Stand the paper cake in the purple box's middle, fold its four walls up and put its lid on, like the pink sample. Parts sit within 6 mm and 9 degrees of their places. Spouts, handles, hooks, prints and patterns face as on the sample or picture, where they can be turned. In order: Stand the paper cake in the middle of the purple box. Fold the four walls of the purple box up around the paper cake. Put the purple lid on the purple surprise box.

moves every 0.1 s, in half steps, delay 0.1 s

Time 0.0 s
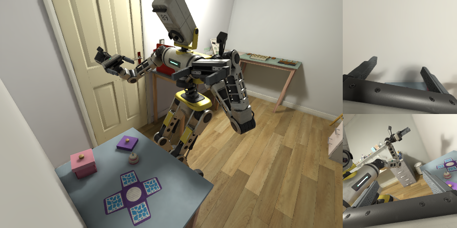C533 R443563462581507442444532424110e430604541 L517536355431507428430519569110e585598392

hold
B500500506
B500500521
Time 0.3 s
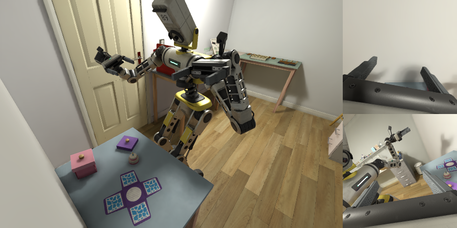C533 R443563462582507442444532424110e430604541 L517536355431507428430519569110e585598392

R501500499 L503500500 B500500539
B500500549
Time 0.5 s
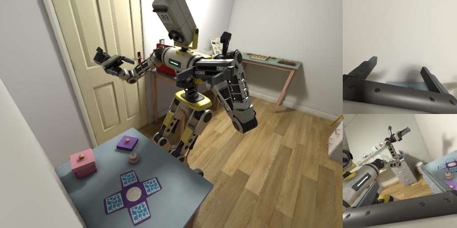C533 R445563459584507446447532422110e429604539 L522536354434507426428519566110e588598393

B500500549
L500500500 B500500538
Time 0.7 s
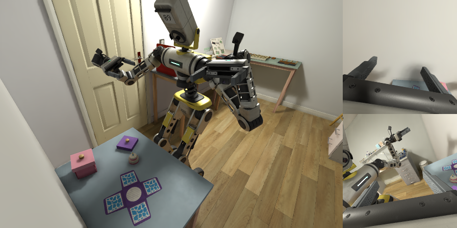C533 R449563450588507454454532417110e425604527 L537536354441507420422519559110e599598400

B500500519
L497500500
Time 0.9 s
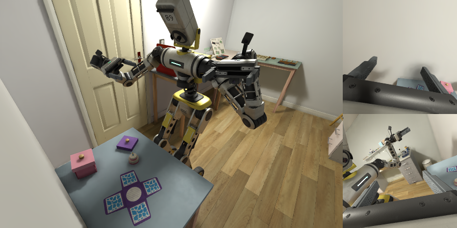C533 R451563447590507457457532415110e424604523 L542536354444507418420519556110e603598403

hold
R499500501
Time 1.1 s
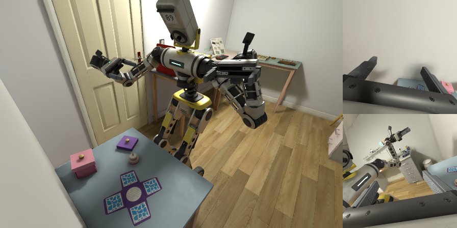C533 R451563448590507457457532416110e424604523 L541536354444507418420519557110e603598402

hold
hold
R510506484503508506460 L491528494501502499472
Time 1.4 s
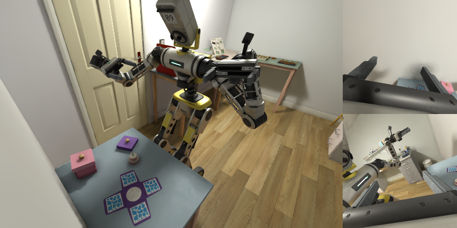C533 R451563448590507457457532416110e424604524 L541536354444507418420519557110e603598402

R521512470507516513460 L484558487506502497500
R525518460509520517460 L479582482508504494500
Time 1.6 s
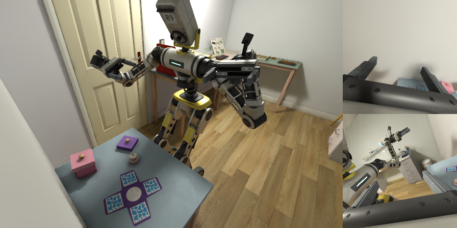C533 R452564447589509455455532417109e424604524 L540538354443507418420519557106e602600403

R525520457509520520483 L474596480510506493500
R524520456509520520500 L470604479510506493500
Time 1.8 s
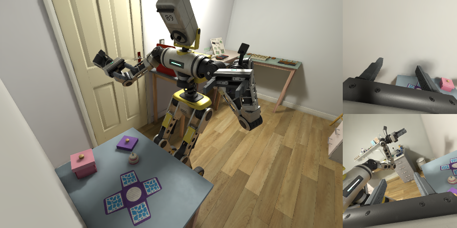C533 R455566443585516449447532421069e424603524 L538547352442511419421519559082e601605407

R524522456510522518500 L472606477508504494500
R522526455510522518500 L470604479508504494500
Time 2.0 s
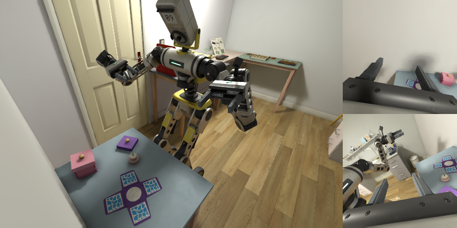C533 R457568438579524444439530427061e423602523 L535558350441515421423519561082e599611413

R520530452510522518500 L472604480510506493500e499528547
R517532449510522518500 L473604479510506493500e500522540
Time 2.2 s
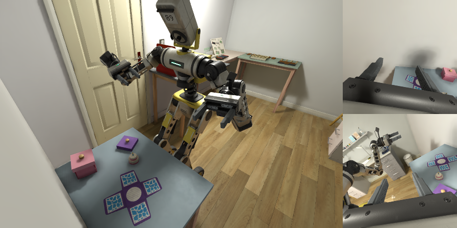C533 R460571433572531439431528433061e422601522 L532569347440519422424519563082e598616419

R515534448510522518500 L472604477510506493500e496520533
R510540445509520520500 L467602479510506493500e492516523
